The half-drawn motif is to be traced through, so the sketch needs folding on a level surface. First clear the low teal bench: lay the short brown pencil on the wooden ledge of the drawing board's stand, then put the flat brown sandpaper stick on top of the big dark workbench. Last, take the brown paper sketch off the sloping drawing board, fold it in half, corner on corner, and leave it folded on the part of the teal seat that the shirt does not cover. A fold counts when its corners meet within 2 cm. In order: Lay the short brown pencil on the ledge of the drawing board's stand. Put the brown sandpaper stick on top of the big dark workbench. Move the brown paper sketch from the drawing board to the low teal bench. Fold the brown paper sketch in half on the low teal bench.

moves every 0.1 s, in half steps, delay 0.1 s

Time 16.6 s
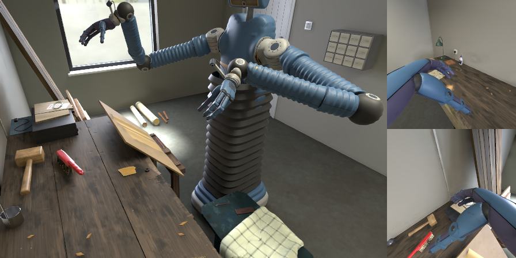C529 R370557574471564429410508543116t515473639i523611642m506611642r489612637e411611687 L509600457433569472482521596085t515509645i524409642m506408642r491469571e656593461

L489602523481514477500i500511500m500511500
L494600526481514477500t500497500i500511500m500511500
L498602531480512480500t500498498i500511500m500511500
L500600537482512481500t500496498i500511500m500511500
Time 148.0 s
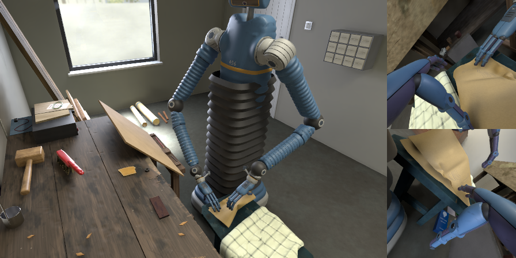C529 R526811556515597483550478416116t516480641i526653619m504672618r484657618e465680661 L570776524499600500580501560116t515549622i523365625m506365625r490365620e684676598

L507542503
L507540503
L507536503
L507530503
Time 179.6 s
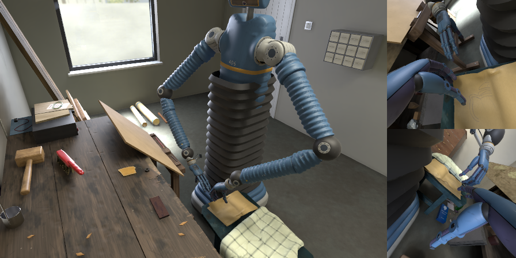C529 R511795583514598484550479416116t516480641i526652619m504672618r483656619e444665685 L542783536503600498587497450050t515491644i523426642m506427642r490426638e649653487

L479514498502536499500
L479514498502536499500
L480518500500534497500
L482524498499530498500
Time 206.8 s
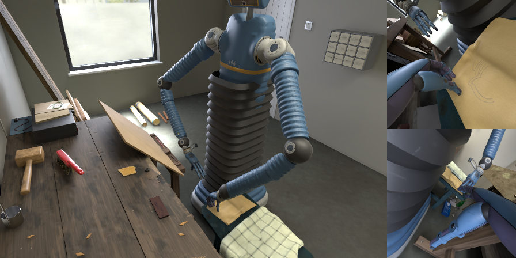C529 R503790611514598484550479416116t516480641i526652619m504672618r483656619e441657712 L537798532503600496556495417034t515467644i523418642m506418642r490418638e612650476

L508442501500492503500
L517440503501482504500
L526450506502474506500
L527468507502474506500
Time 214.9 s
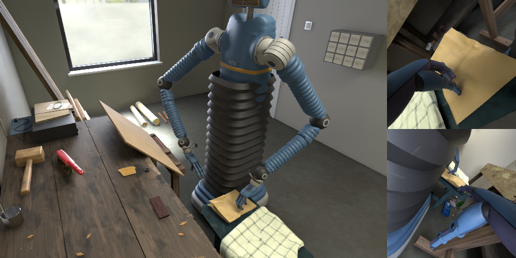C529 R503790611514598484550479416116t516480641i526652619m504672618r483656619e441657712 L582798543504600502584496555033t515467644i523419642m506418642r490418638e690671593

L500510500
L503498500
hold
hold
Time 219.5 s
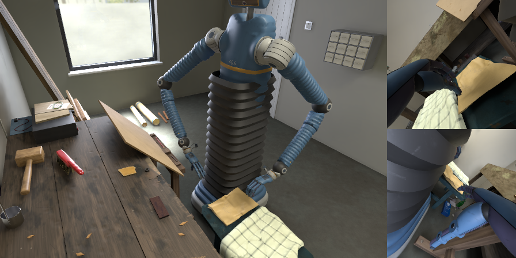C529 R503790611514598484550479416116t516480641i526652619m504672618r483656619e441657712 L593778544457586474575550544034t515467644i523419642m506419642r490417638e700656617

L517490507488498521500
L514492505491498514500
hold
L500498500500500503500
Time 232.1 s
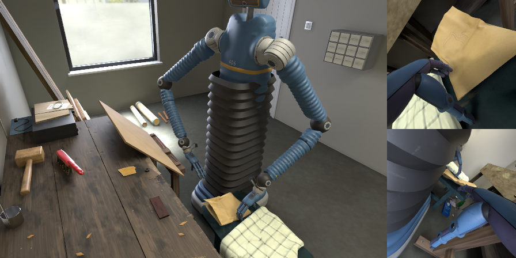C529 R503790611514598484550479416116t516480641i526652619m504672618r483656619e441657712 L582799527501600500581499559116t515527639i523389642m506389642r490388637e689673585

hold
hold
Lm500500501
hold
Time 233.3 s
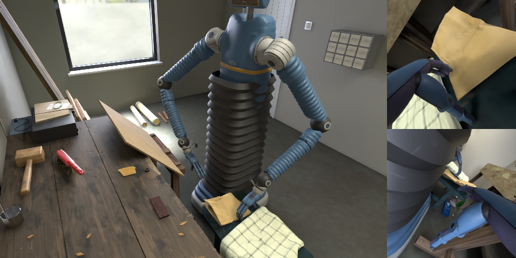C529 R503790611514598484550479416116t516480641i526652619m504672618r483656619e441657712 L582799527501600500581499559116t515527639i523389642m506389642r490388637e689673585

L513500511
L519500513
L524500517500500500500
L528500522m500502501
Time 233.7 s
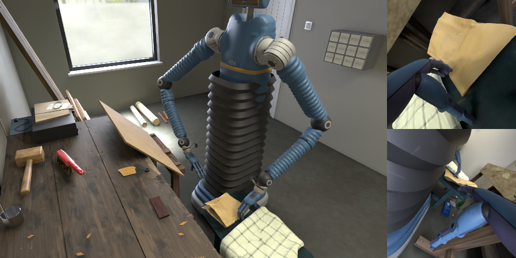C529 R503790611514598484550479416116t516480641i526652619m504672618r483656619e441657712 L585799529500600500581500559116t515527639i523389642m506388642r490388637e690672587

L531498522
L530498521
L528500519
L526500519m500502500
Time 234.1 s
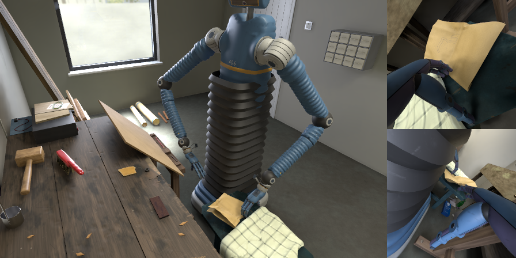C529 R503790611514598484550479416116t516480641i526652619m504672618r483656619e441657712 L591799534500600500581500559116t515527639i523389642m506389642r490388637e694669591

L522500516
L517500513
L509500506
hold
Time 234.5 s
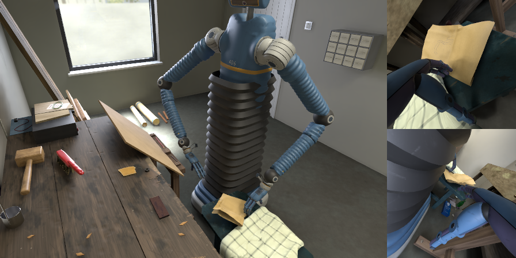C529 R503790611514598484550479416116t516480641i526652619m504672618r483656619e441657712 L595799537500600500581500558116t515527639i523389642m506389642r490388637e696666594

hold
hold
hold
hold
Lm499501501
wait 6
L500488500
L500476500
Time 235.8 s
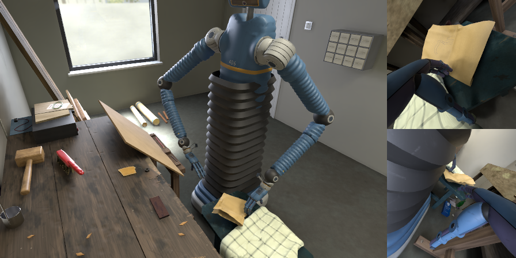C529 R503790611514598484550479416116t516480641i526652619m504672618r483656619e441657712 L596799537500600500581500558116t515527639i523389642m506389643r490388637e696666594

L500472500m501500499
L500476500m501499499
L502484499
hold
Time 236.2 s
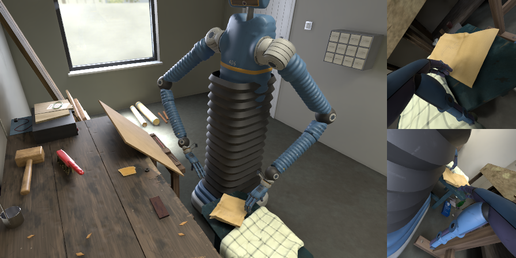C529 R503790611514598484550479416116t516480641i526652619m504672618r483656619e441657712 L596794538501600500581500559116t515527639i523389642m506390642r490388637e698664595

hold
hold
hold
hold
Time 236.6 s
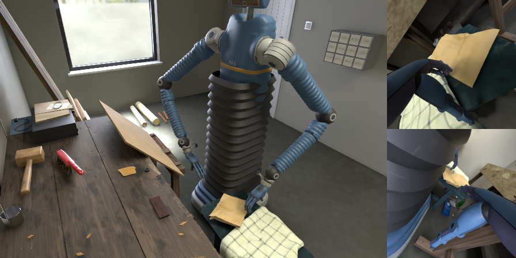C529 R503790611514598484550479416116t516480641i526652619m504672618r483656619e441657712 L596794537501600500581500559116t515527639i523389642m506389642r490388637e699664594

hold
L496498501500496500500i500501500m500501500r500501500
L491496501500492500500t500497501i500504500m500505500r500505500
L485494503500488500500t500493502i500508500m500508500r500508500
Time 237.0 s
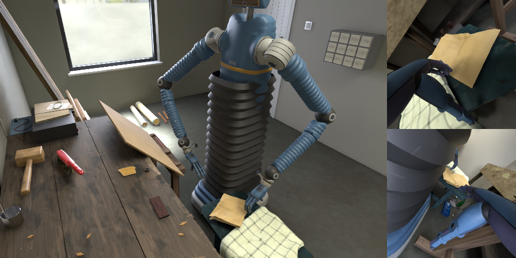C529 R503790611514598484550479416116t516480641i526652619m504672618r483656619e441657712 L596794537501600500580500559116t515527639i523389642m506389642r490388637e698664595

L482492503500486500500t500491502i500510500m500511500r500510500
L478492504500482500500t500491501i500510500m500511500r500511500
L477492502500478500500t500491502i500510500m500511500r500511500
L474490504502478499500t500492502i500511500m500511500r500511500
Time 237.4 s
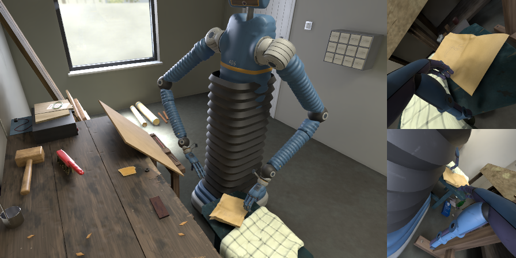C529 R503790611514598484550479416116t516480641i526652619m504672618r483656619e441657712 L591792538500600501572499569099t515516641i523402642m506403642r490402637e692667606

L475490503502478499500t500489501i500511500m500511500r500510500
L475490503500478500500t500488500i500511500m500511500r500511500
L476492505499480498500t500494499i500511500m500511500r500511500
L480492502499484498500t500495500i500511500m500511500r500511500e451512548
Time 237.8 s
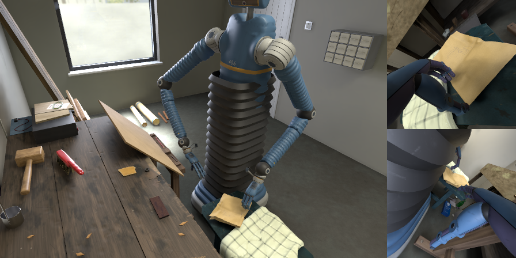C529 R503790611514598484550479416116t516480641i526652619m504672618r483656619e441657712 L586791539500600501560499580072t515503642i523416642m506417642r490415637e681671621

L484494502500486500500i500505500m500505500r500505500e468508528
L490496500500490500500t500493499i500505500m500504500r500504500e481506514
L493498500500492500500t500494501e487504507
Lt500495501e496502501
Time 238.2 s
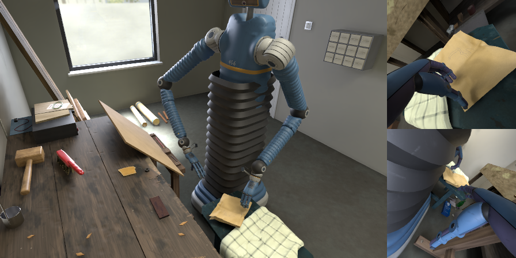C529 R503790611514598484550479416116t516480641i526652619m504672618r483656619e441657711 L583790539501600502552498585060t515499643i523424642m506425642r490424637e673673628

Lt500495501
L500498500t500496500
Lt499500500
Lt500495501i500504500m500502500
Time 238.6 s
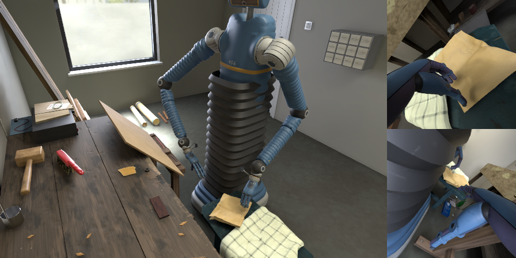C529 R503790611514598484550479416116t516480641i526652619m504672618r483656619e441657711 L582790540501600501551498586053t515494644i523426642m506426642r490425637e672673629

Lt500498500i500501500m500500501
Lt500494501i500502500m500501500
Lt500500499i500498500m500499500
hold
Lt500500499i500501500m500502500r500501500
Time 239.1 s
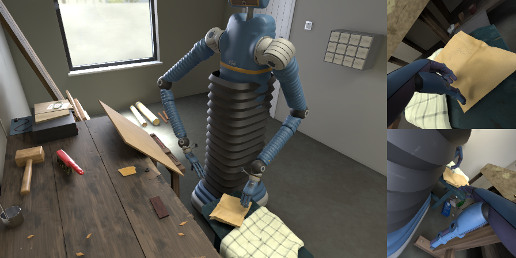C529 R503790611514598484550479416116t516480641i526652619m504672618r483656619e441657712 L582790540501600501551498586048t515490644i523427642m506427642r490425637e672673629

L502504499502504499500t500496500i500505500m500505500r500505500
L504508499502510499500t500495500e530500459
L504512499500514500500t500498500i500501500m500501500r500505500e542498442
L507516503502514499500t500489501i500505499m500503499r500503500e542496438
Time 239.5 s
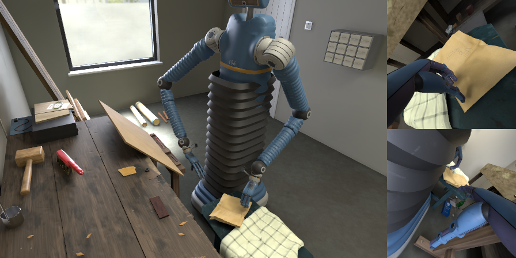C529 R503790611514598484550479416116t516480641i526652619m504672618r483656619e441657712 L583791540502600502556498583039t515485644i523431642m506431642r490429637e675673625

L507516503502512499500t499500500i500501500m500502500e530498449
L507514500503510500500e519500464
L503514500501506502500e506502478
L502512499500504500500e501504487
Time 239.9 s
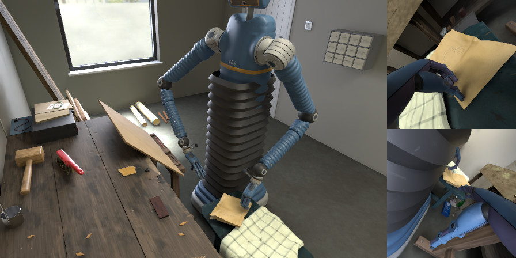C529 R503790611514598484550479416116t516480641i526652619m504672618r483656619e441657711 L584795540502600503562497578035t515483645i523433642m506433642r490431637e682673615

L500512500e495506494
L500512500
L500506500
hold
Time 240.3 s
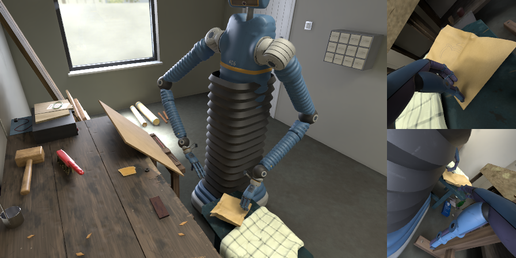C529 R503790611514598484550479416116t516480641i526652619m504672618r483656619e441657712 L584797540502600502563497577036t514484644i523432642m506433642r490432637e681674613

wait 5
L502500499
L502504499
L500506500
L500506500
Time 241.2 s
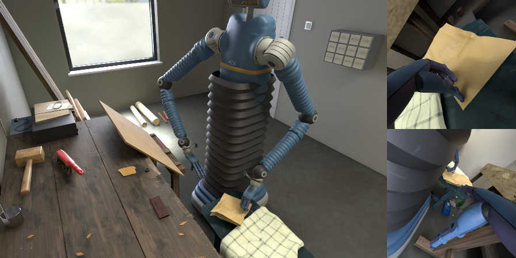C529 R503790611514598484550479416116t516480641i526652619m504672618r483656619e441657712 L584798540502600502563497577036t514484644i523432642m506433642r490432637e681674613

L500504500
L502504499
L502498499
Lt501500500m500499500
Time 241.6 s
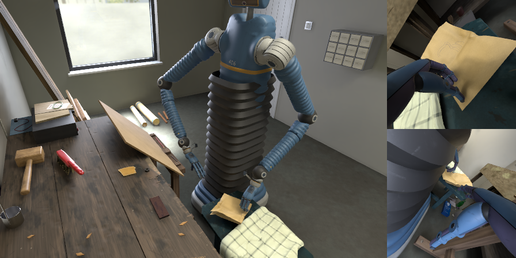C529 R503790611514598484550479416116t516480641i526652619m504672618r483656619e441657712 L584799540502600502563497578037t514485644i523433642m506433642r490432637e680675613

hold
L500500500
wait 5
Li500501500
hold
hold
hold
hold
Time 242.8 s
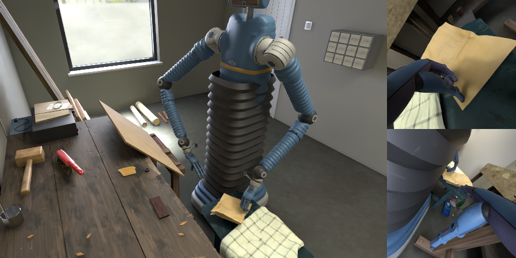C529 R503790611514598484550479416116t516480641i526652619m504672618r483656619e441657712 L584799540502600502563497577037t515485644i523433642m506433642r490432637e680675613

L502500499500504500500
L503500498500508500500t499500500
L505500496501512502500
L505500496501516502500t499500500i501500500
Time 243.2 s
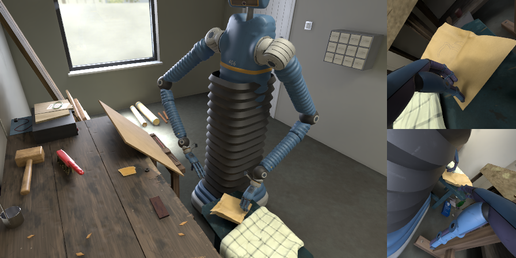C529 R503790611514598484550479416116t516480641i526652619m504672618r483656619e441657712 L584799540502600502566497575037t515485644i523433642m506432642r490432637e682674611

L508500497500518500500
L506500498500518500500
L506500495501518502500i500499501
L506500495501520502500
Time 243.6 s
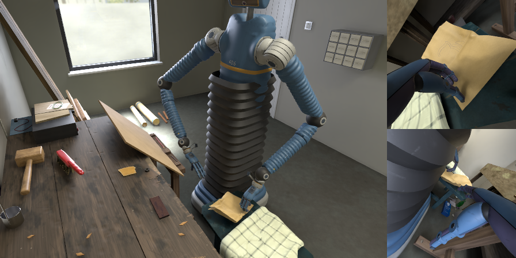C529 R503790611514598484550479416116t516480641i526652619m504672618r483656619e441657712 L585799539503600502575497566037t515485644i524433642m506432642r490432637e688672600

L508500494500518500500
L511500495500516500500
L511500495500516500500i499499500
L511502495500516500500
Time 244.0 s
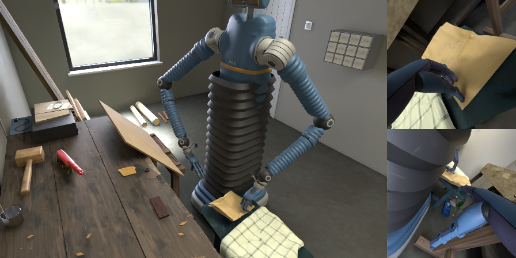C529 R503790611514598484550479416116t516480641i526652619m504672618r483656619e441657712 L587799538502600501583497556037t515485644i524433643m506432642r490432637e694669587

L509502496500516500500
L511500495500514500500
L510500493501512502500
L508500494503510500500t500501500
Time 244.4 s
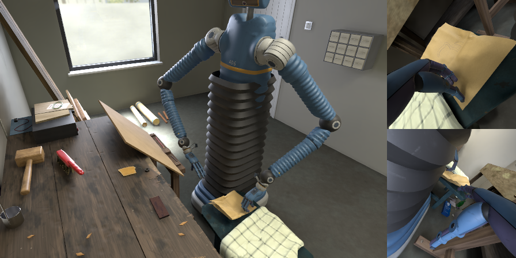C529 R503790611514598484550479416116t516480641i526652619m504672618r483656619e441657712 L589799537502600501589497546037t515484644i523432642m506432642r490432637e697666576

L505500496502506499500
hold
L500500500i501500500
hold
hold
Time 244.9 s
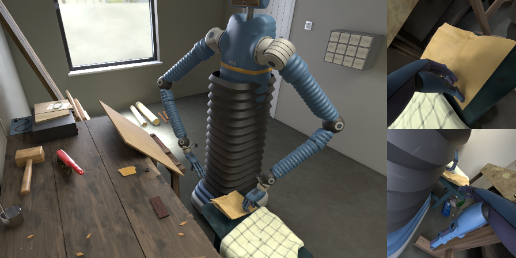C529 R503790611514598484550479416116t516480641i526652619m504672618r483656619e441657712 L590799537503600502590497543037t515485644i523432642m506432642r490432637e698665569

hold
Lm500501500
Lt501500500
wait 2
Li500499500
hold
R502496496 Li499499500
R510488480504500502500 Lm500500501
R524480461505500504500 Lt500501500
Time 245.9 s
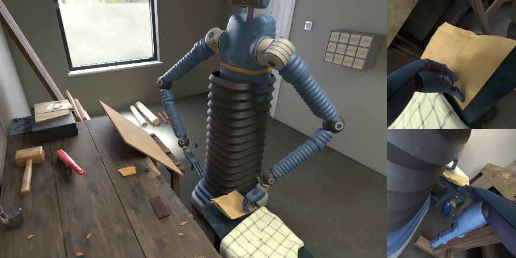C529 R503790610514598484550479416116t516480641i526652619m504672618r483656619e441657711 L590799537503600502590497543037t515485644i523432642m506433642r490432637e698665569

R536470440508500504500 Lm500499500
R541466431512500506500
R543462422513498508500
R544464424513498508500 Li501500500
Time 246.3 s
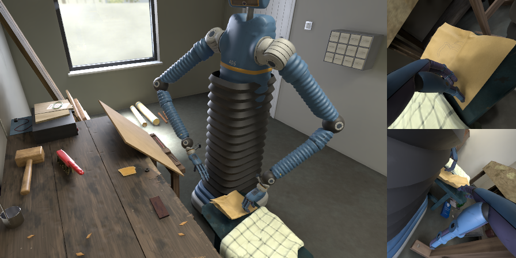C529 R510785599511599490551486415116t516480641i526652619m504672618r483656619e434654693 L590799537503600502590497543037t515485644i522432642m506433642r490432637e698665569

R546466423513498508500
R546470423513498508500e495468343 Lt499500500
R546472420513498508500e506466338
R546476417514498509500e519464338
